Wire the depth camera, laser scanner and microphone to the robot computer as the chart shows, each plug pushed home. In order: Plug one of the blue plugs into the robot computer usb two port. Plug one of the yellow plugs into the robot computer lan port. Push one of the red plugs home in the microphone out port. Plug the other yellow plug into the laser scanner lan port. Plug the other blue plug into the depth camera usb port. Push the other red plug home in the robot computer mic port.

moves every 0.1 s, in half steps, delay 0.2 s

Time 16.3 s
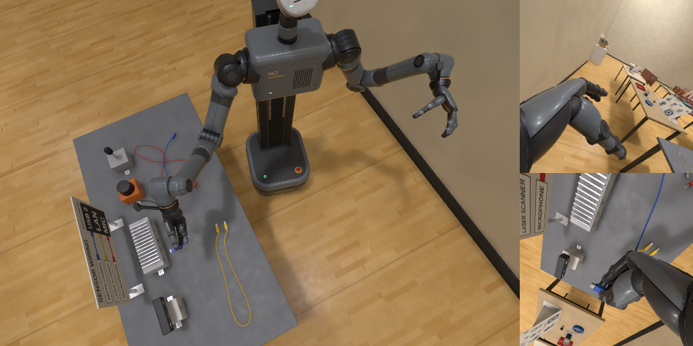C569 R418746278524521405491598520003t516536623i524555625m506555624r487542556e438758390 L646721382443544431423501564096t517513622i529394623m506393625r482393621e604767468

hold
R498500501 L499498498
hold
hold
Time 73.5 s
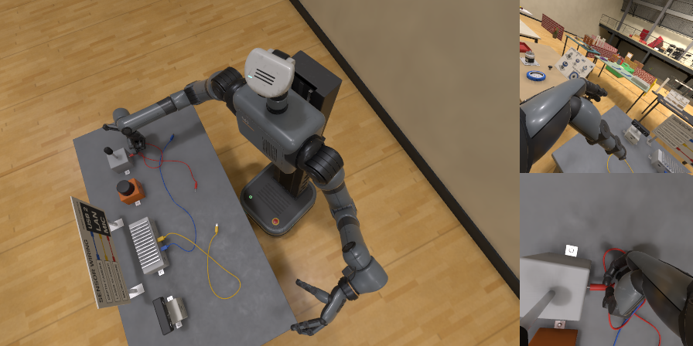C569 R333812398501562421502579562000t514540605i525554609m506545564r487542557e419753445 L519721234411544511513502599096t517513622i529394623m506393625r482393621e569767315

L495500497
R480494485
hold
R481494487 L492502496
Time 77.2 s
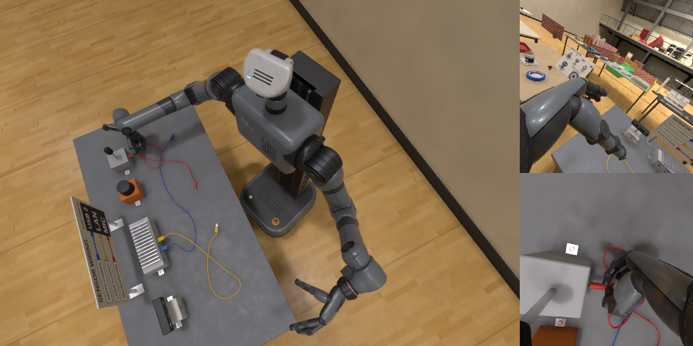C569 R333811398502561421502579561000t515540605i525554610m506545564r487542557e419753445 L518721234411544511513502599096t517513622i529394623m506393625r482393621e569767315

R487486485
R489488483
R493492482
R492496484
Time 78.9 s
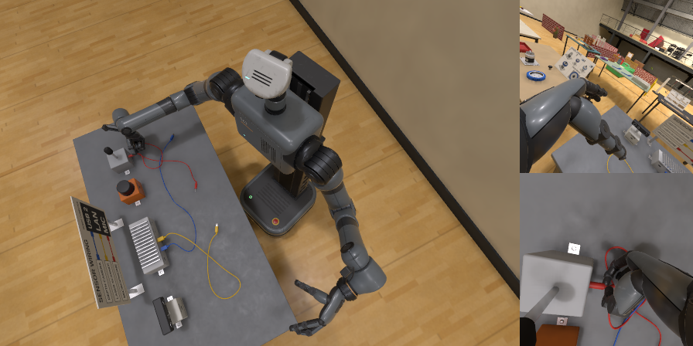C569 R332811397501561421501579561000t516540606i525554610m506545564r487542557e420753445 L518721233411544511513501599096t517513622i529394623m506393625r482393621e569767315

R504500502 L500500500
Ri499482487r500501499
R501502502t503507496i499489491m500500502r500500502
Rt502496501i500501496m500500506r500499505
R500502500t501489502i501511499m500498509r500496507
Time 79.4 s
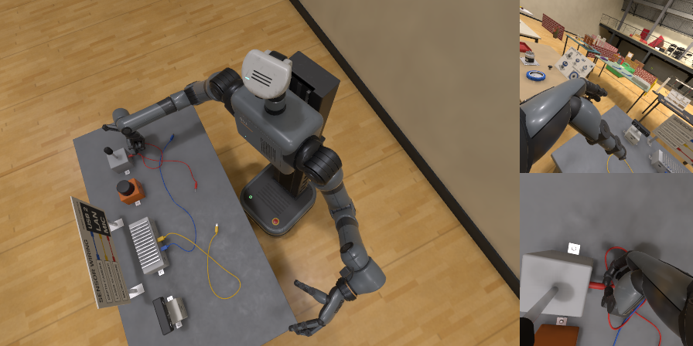C569 R332811397502561421501579561000t516540606i525554610m506545564r487542557e420754445 L517721233411544511513501599096t517513622i529394623m506393625r482393621e569767315

Rt501487503i501512500m500499508r500498507
R498498501t500488502i501510501m500500506r500500505 L503500500
R498492507t500496500i500504500r500501503
R499486514
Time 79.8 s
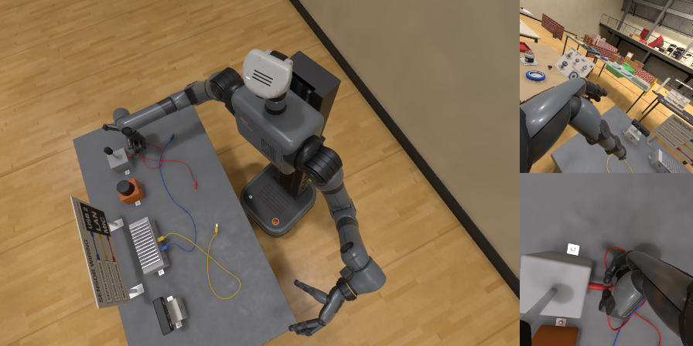C569 R332811398501561421501579561006t517530608i525562609m506543572r487539564e420754445 L517721233411544511513501599096t517513622i529394623m506393625r482393621e569767315

R502480522
R514472527i500499500
R527466530e526492541
R541464528e534494547
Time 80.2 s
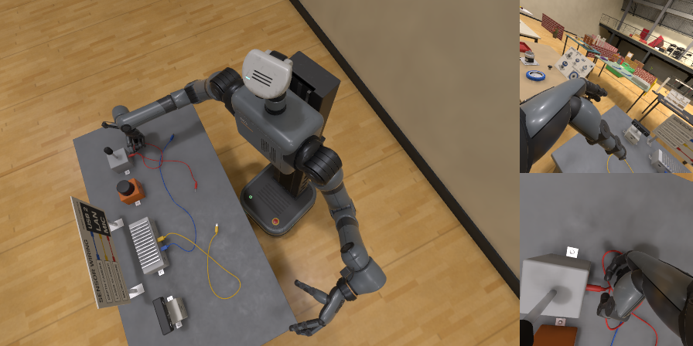C569 R332809400501561421501579561012t517526608i526566609m506544575r487540567e420753447 L518721233411544511513501599096t517513622i529394623m506393625r482393621e569767315

R547464526
R539472520
R524482511
R512492505
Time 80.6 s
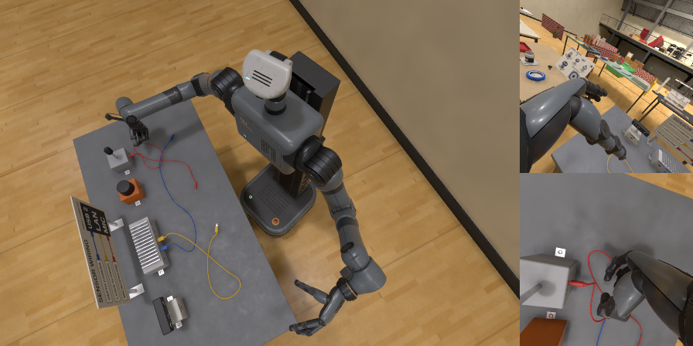C569 R340801407501561421500579561012t517526608i526565609m506544575r487540567e428752456 L518721233411544511513501599096t517513622i529394623m506393625r482393621e569767315

hold
hold
L500500500
hold
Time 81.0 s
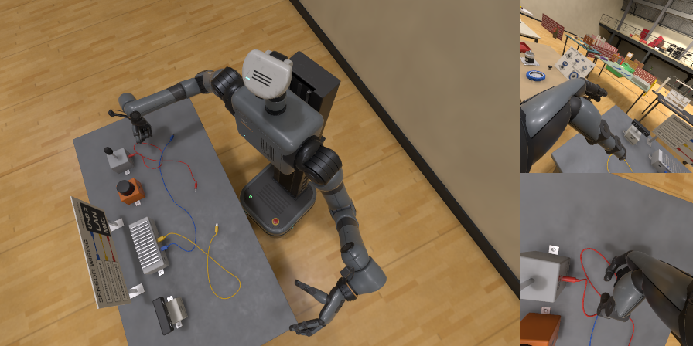C569 R344799408501561421501579561012t517526608i526565609m506544575r487540567e431752459 L518721233411544511513501599096t517513622i529394623m506393625r482393621e569767315

Lr500502500
Lr502520501
Lr504551488
Lr505562459
Lr503543450
hold
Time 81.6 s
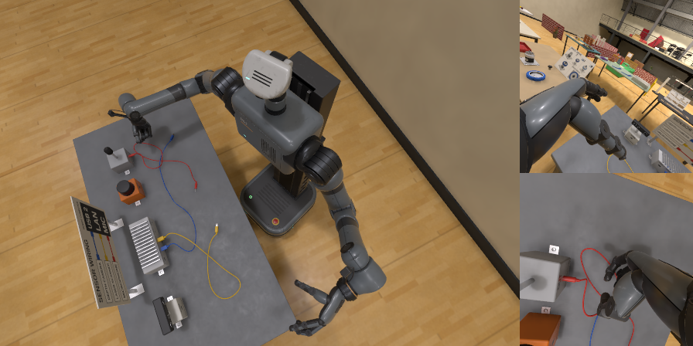C569 R344799408502561421501579561012t517526608i526565609m506544575r487540567e431752459 L518721233411544511513501599096t517513622i529394623m506393625r484418621e569767315

hold
Lr500500494
L498500501t500497501i500502501m500503500r500499495
L494506505497504500500t500492502i499508501m500508500
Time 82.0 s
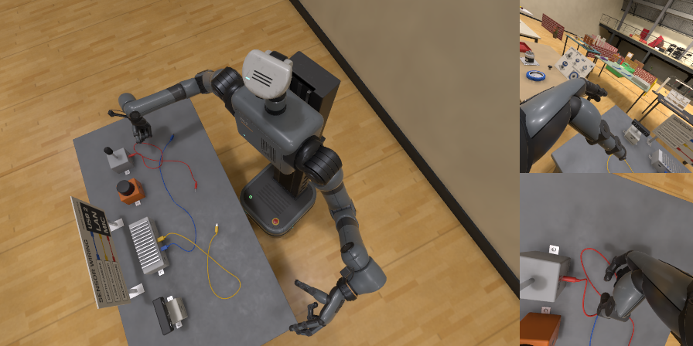C569 R344799408501561421501579561012t517526608i526565609m506544575r487540567e431752459 L518721233411544511513501599096t517513622i529394623m506393625r487461571e569767315

L486514511497508500500t500488502i499511501m500512500
L472526520494514499500t500490501i499511500m500512500
L459538529490520498500t500489500i499511500m500512500
L446552539486526496500t500491500i499512500m500512500
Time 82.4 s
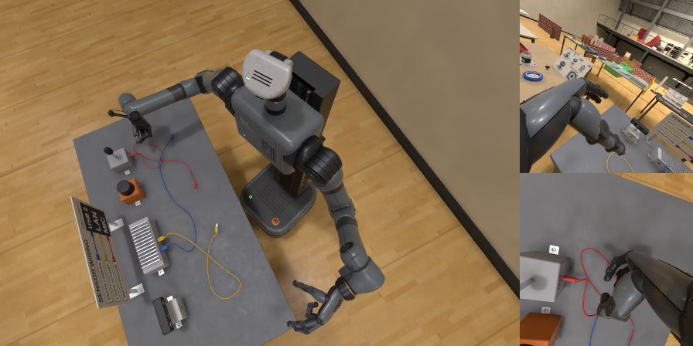C569 R344799408501561421501579561012t517526608i526565609m506544575r487540567e431752459 L516723235411544513516503599087t517505624i528402625m506401625r487460567e569768316

L436562548485530494500t500490500i499512500m500512500
L431568554482532494500t500489500i499511500m500512500
L429570555480534491500t500491500i499512500m500512500
L428568554478534489500t500491500i499512500m500512500
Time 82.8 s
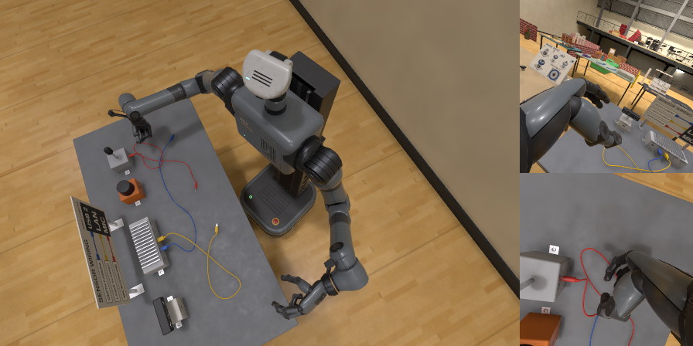C569 R344799408501561421501579561012t517526608i526565609m506544575r487540567e431752459 L505734243416548524534511594060t517493624i527417625m506416625r487460567e566771323

L428568554478534489500t500491500i499505500m500505500e521492519
L428570554478532489500t500490500i500505500m500505500e524490514
L429570555477530488500t500497499i500504499m500503499e509496511
L429568555476530486500t501486496i499510498m500510497r500500498e497502503
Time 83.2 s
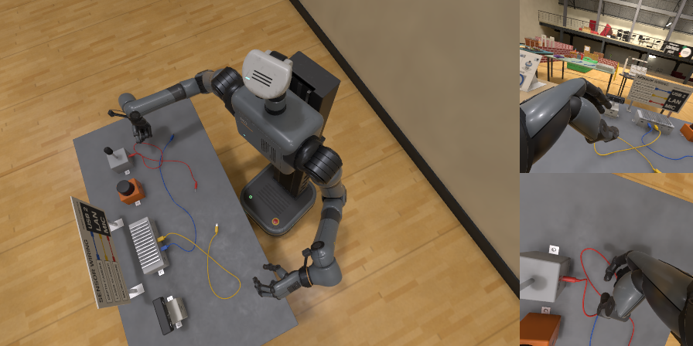C569 R344799408501561421501579561012t517526608i526565609m506544575r487540567e431752459 L490749256427559536557522579035t517481624i526430625m506430625r487460567e566772330

L428568557476530486500t500499500i500501500m500501500r500499500e495502497
L428566557475530485500t500489498i500504499m500503499r500500499e492502491
L428566557475530485500t499504502i500496501m500496502r500500501e490502485
L428568557475530485500t500502501e486502480
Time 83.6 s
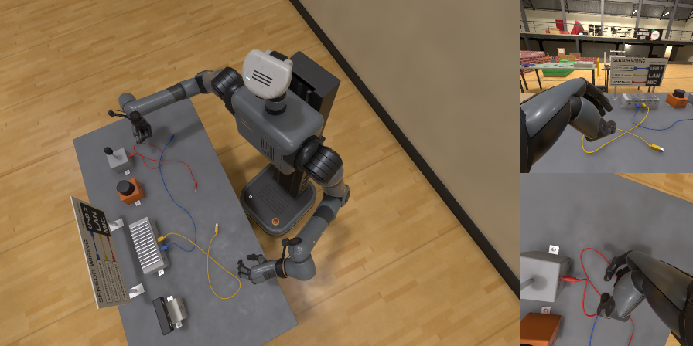C569 R344799408501561421501579561012t517526608i526565609m506544575r487540567e431752459 L475765268443572540576528559017t518471622i525437624m506437623r487460566e566771331

L426568558473530483500t500505501e481504477
L426568558473530483500e474506475
L428566557475528485500e467506473
L429566558476528483500e462506472
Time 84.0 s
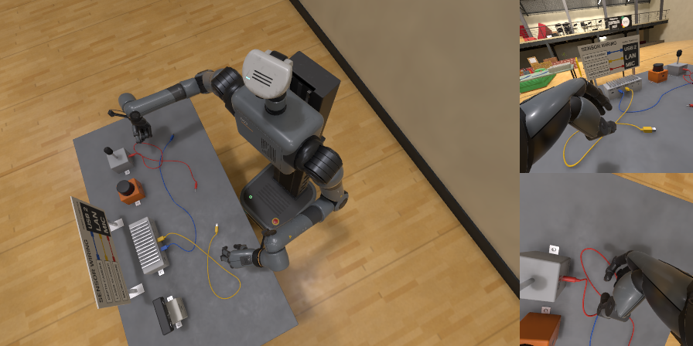C569 R344799408501561421501579561012t517526608i526565609m506544575r487540567e431751459 L459780281461585535590527534023t517473624i525434625m506433625r487460566e563772327

L432564556478528482500e454506473
L441556548480524485500
L452544539483518488500
L467530527488512492500
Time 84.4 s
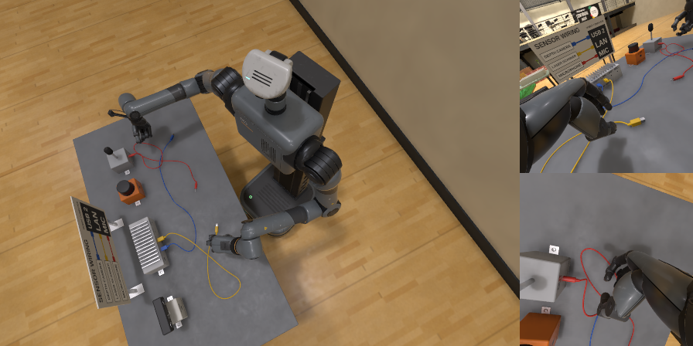C569 R344799408501561421501579561012t517526608i526565609m506544575r487540567e431751459 L444795293479594526598519509024t517474623i525433625m506433625r487460566e554773321

L481518515495508497500
L491508508499504498500
hold
hold
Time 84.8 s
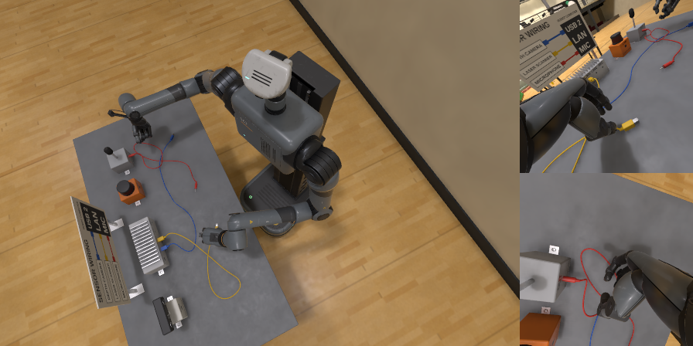C569 R344799408501561421501579561012t517526608i526565609m506544575r487540567e431751459 L437803299488598519599512497024t517474623i525433625m506433625r487460566e548774318

hold
L501508502
L502520506
L503534510
L506544513
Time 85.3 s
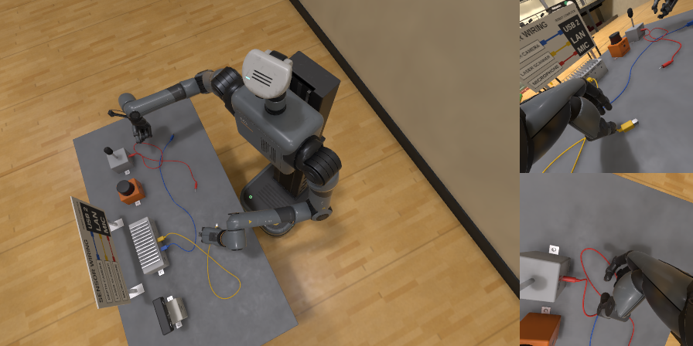C569 R344799408501561421501579561012t517526608i526565609m506544575r487540567e431751459 L437804299489598519599512497024t517474623i525433625m506433625r487460566e548774318

L506544511
L504538507
L501530504
L501524502
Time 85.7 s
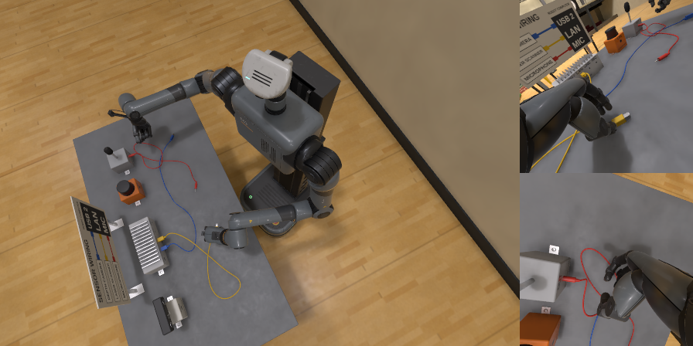C569 R344799408501561421501579561012t517526608i526565609m506544575r487540567e431751459 L437812302489598519599512497024t517474623i525433625m506433625r487460566e549774321

L500518500
L500510500
L502510499
hold
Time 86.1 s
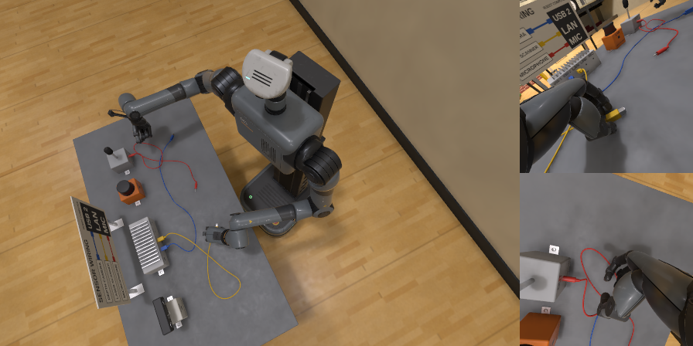C569 R344799408501561421501579561012t517526608i526565609m506544575r487540567e431751459 L437817302488598519599512497024t517474623i525433625m506433625r487460566e550774321

L500510500
Lt499500501
Lt499498501i500503500m500504500
L500508500t499496500i500505500m500506500
L500506500t499495500m500506500
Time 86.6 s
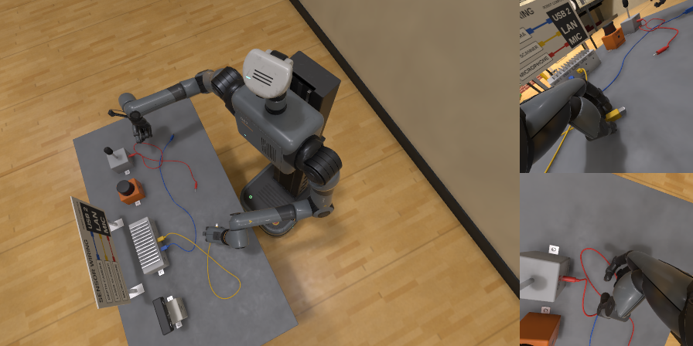C569 R344799408501561421500579561012t517526608i526565609m506544575r487540567e431751459 L438817302489598518599512497024t518473623i525433625m506433625r487460566e550774321

Lt500494500i500505500m500506500
Lt500495500i500505500m500506500
Lt500495500i500505500m500506500
Lt500499500m500506500
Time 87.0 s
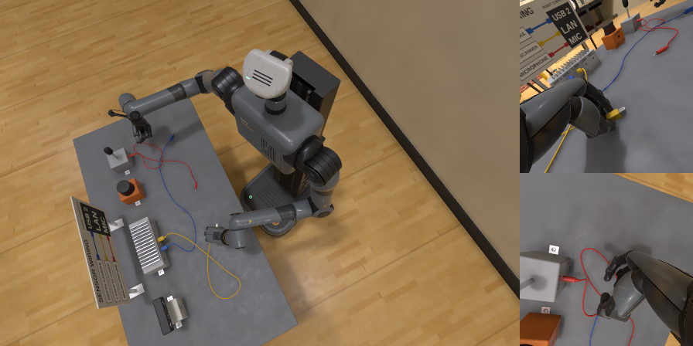C569 R344799408501561421501579561012t517526608i526565609m506544575r487540567e431751459 L438817302489598519599512497012t517469624i525439625m506440625r487460566e550774321

Li500500499m500507499
Lm500507499
Lt500497499i500502499m500503498
Lt500488497i499506499m500505497r500500499
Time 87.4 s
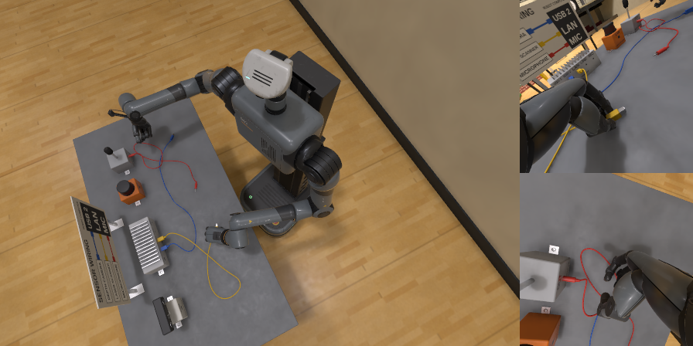C569 R344799408501561421501579561012t517526608i526565609m506544575r487540567e431751459 L437817302488598518599512497009t517469624i525441625m506446626r487460566e550774321

Lt501479493i499510497m500509494r500500497
Lt502473490i499513495m500512493
R503494495500498500500 L500502500r500500497
R508484488500492503500 L500498500r500500497
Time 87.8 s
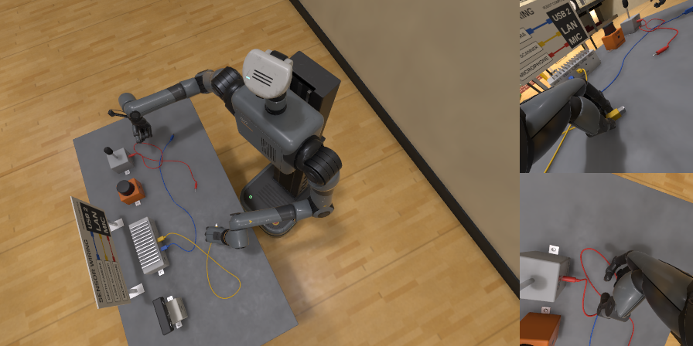C569 R344799408501561421501579561012t517526608i526565609m506544575r487540567e431751459 L438817302489598519599512497006t517467624i524442625m506447625r487460565e550774321

R516468479501486504500 L502490499r500500497
R526454471499480506500 L502480499t502478492i499511496m500510495r500500497
R536440462501474507500 L502470496503496500500t502482494i499509497m500509496r500500497
R543430455499468508500 L501466492508490501500
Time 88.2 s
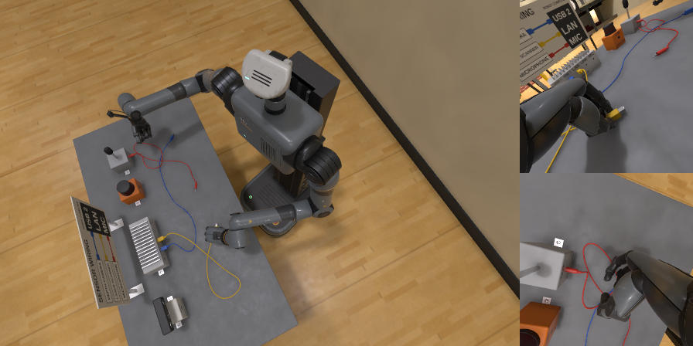C569 R347794405506561421494579561012t517526608i526565609m506544575r487540567e431751460 L438816302489598519599512497006t517467624i524442624m506447625r487460561e550774321

R545426450499466508500 L501466486518480500500r500499498e491504518
R543426452499466508500 L501468476529468497500
R537436460499470508500 L502474465542456497500e496502508
R529448466501476507500 L506484457550446498500r500499499e506500501
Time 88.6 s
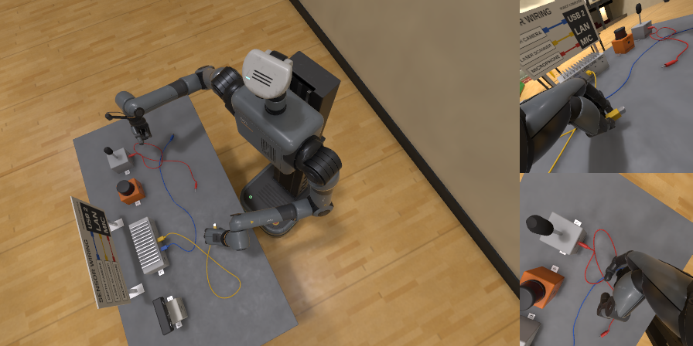C569 R356779395520562424475578558012t517526608i526565609m506544575r487540567e431749462 L438809300486595527599512509006t517467624i524442625m506447625r487459558e549775323

R521462475500484503500e488482507 L508490452554440497500t502480493i499510497e510500500
R513476484498490501500e490480510 L508492452557436497500t502478492i499511496m500511494r500499499e511498501
R505490493e495488507 L508492452558434499500t502476491i499513496m500512494e509500511
R502498499 L510494456558434499500t503475490i499513495m500513493e509500511
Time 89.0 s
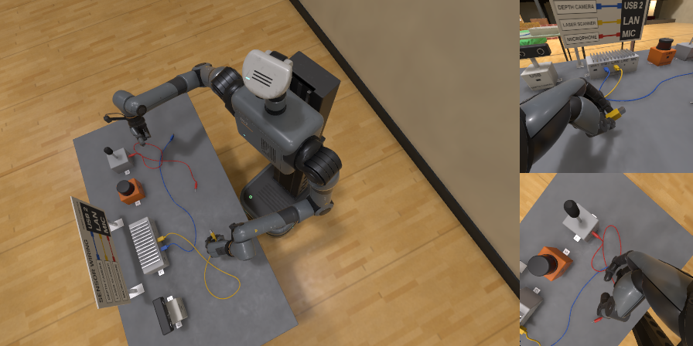C569 R362769389528564428463576553012t517526608i526565609m506544575r487540567e429746463 L438804292472580552586497550006t517467624i524442625m506447625r487458557e549775324

L509494457560434497500e512500505
L509494457560436497500t503474490i499513495e511498501
L509494457560436497500e508498504
L508494460559434496500e505500506
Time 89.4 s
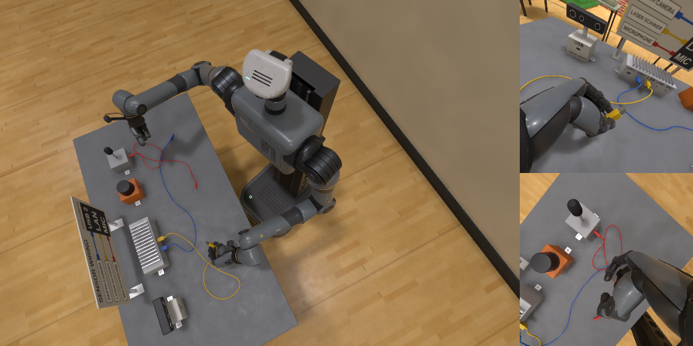C569 R363768388529563428462577552012t517526608i526565609m506544575r487540567e428744464 L439802282444555562553466578005t517467624i524442625m506447625r486458556e552775325

L508494460559434496500e502500506
L507492461560434497500e500500503
L506492464560434497500e497500500
L505490465558436499500e493502498
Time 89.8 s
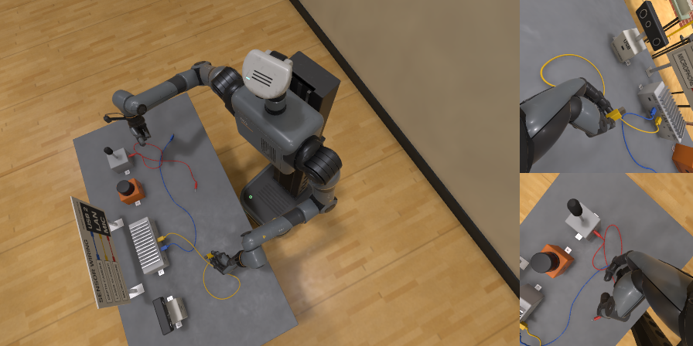C569 R363768388529563428462577552012t517526608i526565609m506544575r487540567e428744464 L440800272417531547514431571005t517467624i524442625m506447625r486458556e553775326

L504488463557436497500e486502493
L503490466554440497500e484500487
L503490472547448498500e488498482
L502494477540458498500e484500487
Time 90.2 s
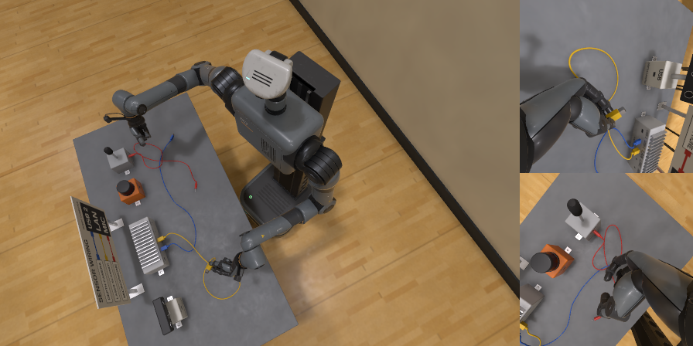C569 R363768388529563428462577552012t517526608i526565609m506544575r487540567e428744464 L441797263403520513486407534005t517467624i524442625m506447625r486458556e552775326

L499494483527470498500e479502496
L500496490517482499500
L501498494507492499500t502477492i499512496m500511494
Lt502481494i499510497m500509496
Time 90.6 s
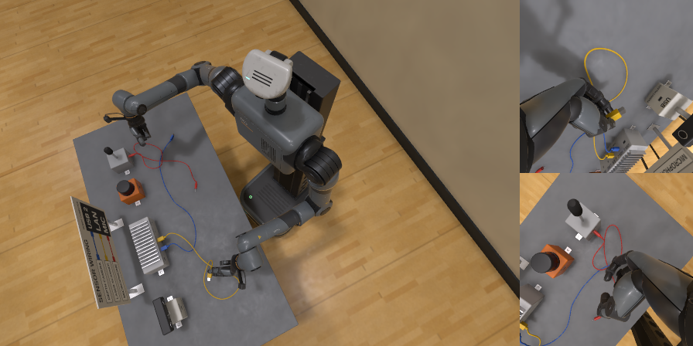C569 R363768388529563428462577552012t517526608i526565609m506544575r487540567e428744464 L441796258403520491479402504005t517467624i524442625m506447625r486458556e548775323

Lm500510495
Li499510496
hold
hold
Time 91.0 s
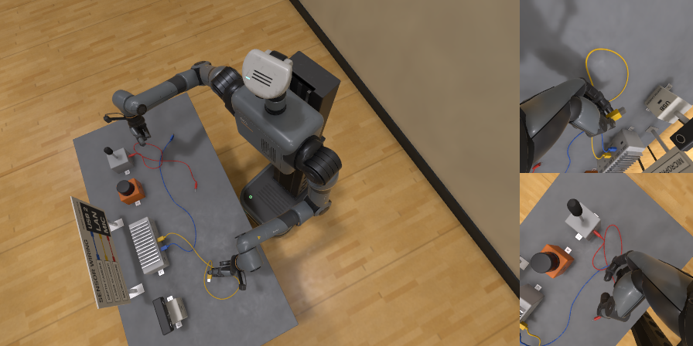C569 R363768388529563428462577552012t517526608i526565609m506544575r487540567e428744464 L441796258403521489479402502006t517467624i524442625m506447625r486458556e547775324

B500500496
B500500488
B500500477
R500500503 L498498501 B500500467
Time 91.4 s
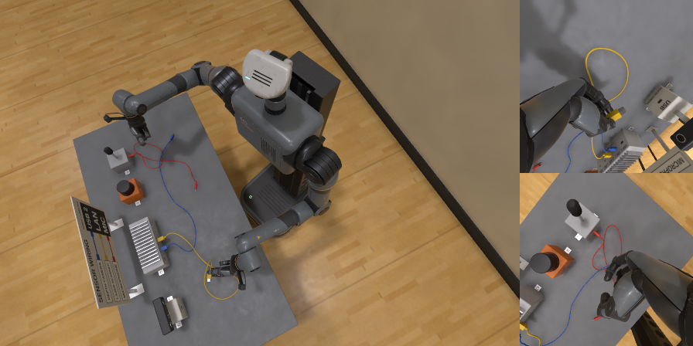C569 R363768389529563428463577552012t517526608i526565609m506544575r487540567e428744464 L440796258403521490479402502006t517467624i524442625m506447625r486458556e547775324

L498498504 B500500458
B500500450
R501500502 L498500501 B500500443
R501500502 B500500436
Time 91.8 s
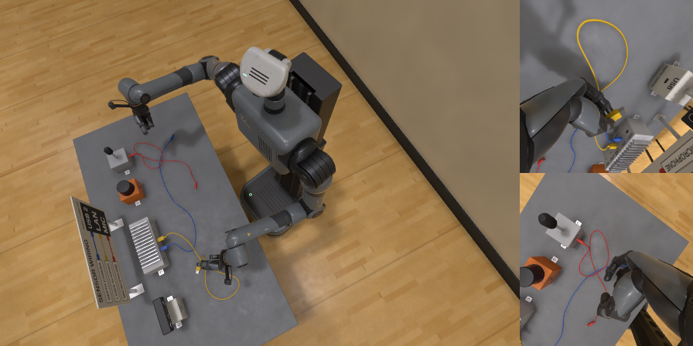C569 R364768405521563425468577556012t517526608i526565609m506544575r487540567e436744472 L427796267402521500479402504006t517467624i524442625m506447625r486458556e541775321

B500500431
R500500503 B500500426
B500500423
B500500419
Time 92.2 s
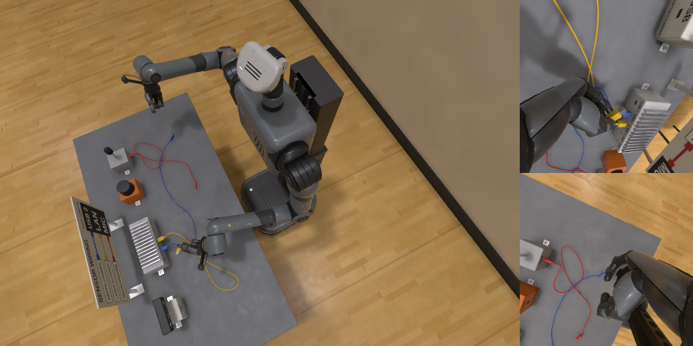C569 R370768434506563423480577561012t517526608i526565609m506544575r487540567e453744485 L405796286404521519480402508006t517467624i524442625m506447625r486458556e528775317

B500500418
L501500502 B500500418
B500500419
B500500420
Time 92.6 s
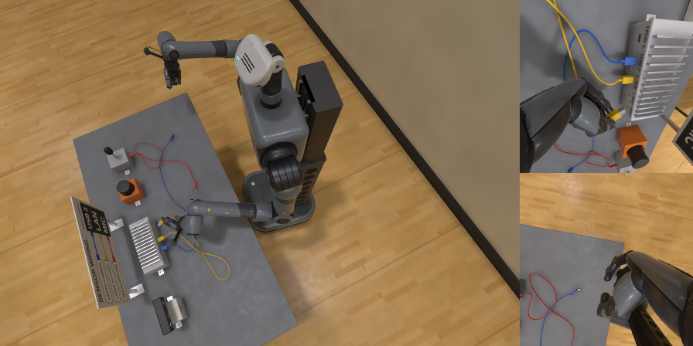C569 R386768467487563424495577564012t517526608i526565609m506544575r487540567e478744496 L384796315412521542483402513006t517467624i524442625m506447625r486458556e511775316

B500500423
B500500428
B500500434
B500500441
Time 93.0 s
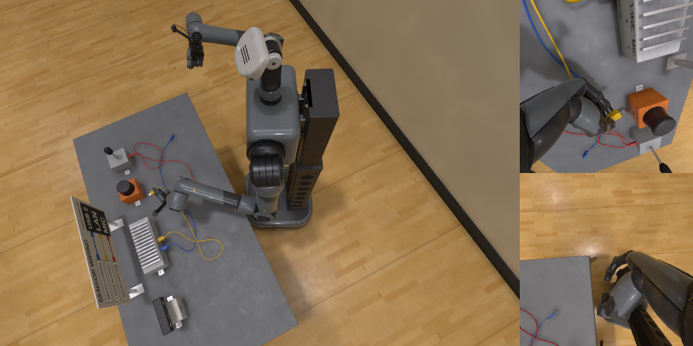C569 R408768495470563429510577563012t517526608i526565609m506544575r487540567e505744501 L371796347424521561486402516006t517467624i524442625m506447625r486458556e495775318

B500500447
B500500455
L500500497 B500500464
R499500498 B500500474
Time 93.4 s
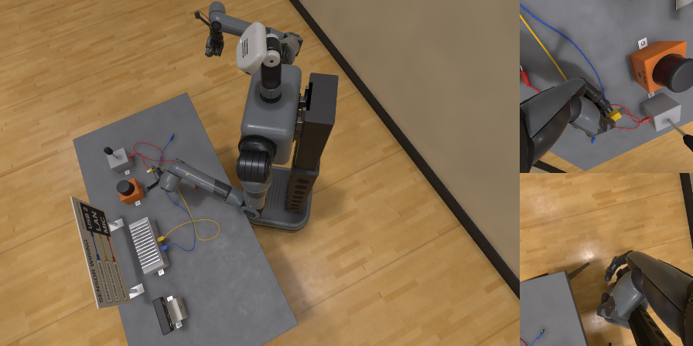C569 R429768511458563435521577561012t517526608i526565609m506544575r487540567e526744501 L366796373435521573489402518006t517467624i524442625m506447625r486458556e483775323

R497500497 B500500483
R496498495 L499500496 B500500492
hold
hold
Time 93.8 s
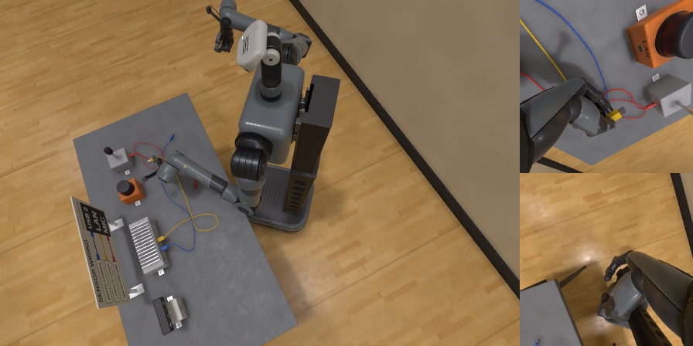C569 R438768517453563438525577559012t517526608i526565609m506544575r487540567e536744500 L366796383441521578491402519006t517467624i524442625m506447625r486458556e477775326

hold
R501500502
hold
hold
R495500494501498502500 L505506491
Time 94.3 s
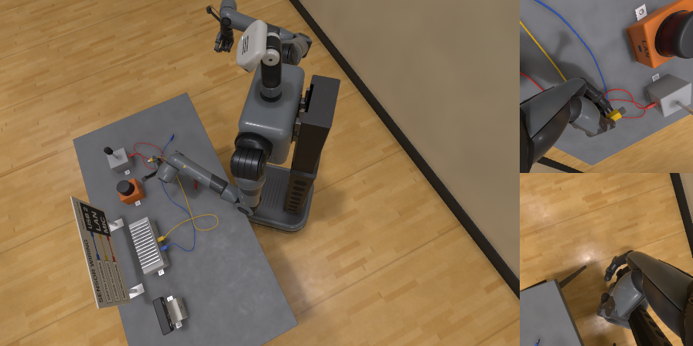C569 R438768517453563438525577559012t517526608i526565609m506544575r487540567e536744500 L366796383441521578491402519006t517467624i524442625m506447625r486458556e477775326

R487502485504494505500 L512514480501500502500
R477504472508490509500 L521524462501502504500
R467504460510486512500 L529534448501502504500
R456506446514482517500 L534538441501500504500
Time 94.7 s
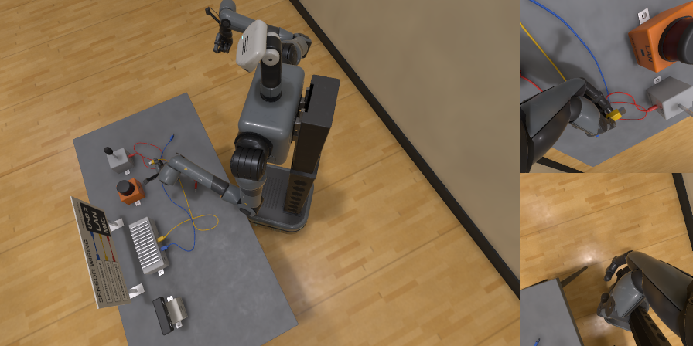C569 R436769515454563438522576561012t517526608i526565609m506544575r487540567e536744499 L367798380441520578492402519006t517467624i524442625m506447625r486458556e479775325

R445508436518478522500 L533538445502500506500
R441510432519476523500 L524530457
R440510430521476522500 L516520472500502503500
R440512430521476522500
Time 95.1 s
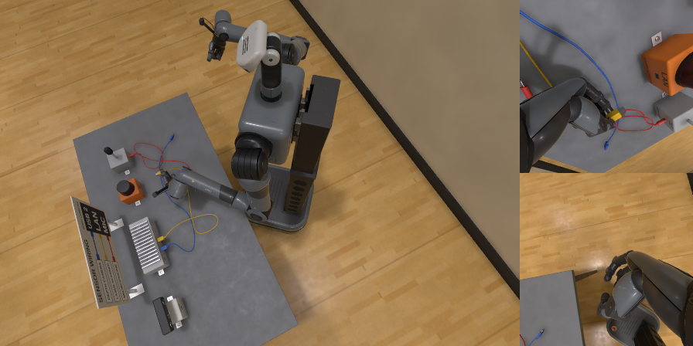C569 R425770503454564438502570571012t517526608i526565609m506544575r487540567e534747498 L374806368441517579496402518006t517467624i524442625m506447625r486458556e489773319

R439512428519476523500 L502502496500500500500
R439510428519476523500
R440510430519474523500
R439510428519474523500
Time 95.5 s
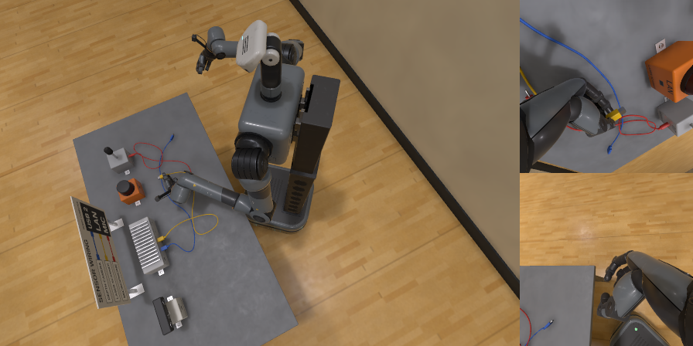C569 R412773488455566440478557579012t517526608i526565609m506544575r487540567e529750498 L376808365441517579496402518006t517467624i524442625m506447625r486458556e492773317

R440512430519476523500
R439512428519476523500e460518489
R441512427519474523500e459518487
R441510427519474523500e455522483
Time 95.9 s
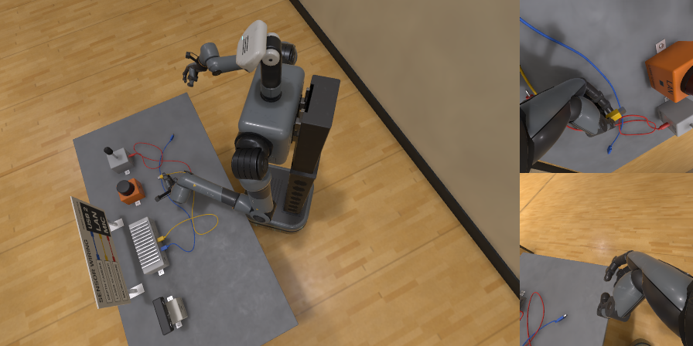C569 R399775472456568441454540580012t517526608i526565609m506544575r487540567e521754496 L376808365441517579496402518006t517467624i524442625m506447625r486458556e492773317

R440512430517476524500e454524478
R439512431517476524500 L500500500
R440512430519474523500
R440510430519474523500
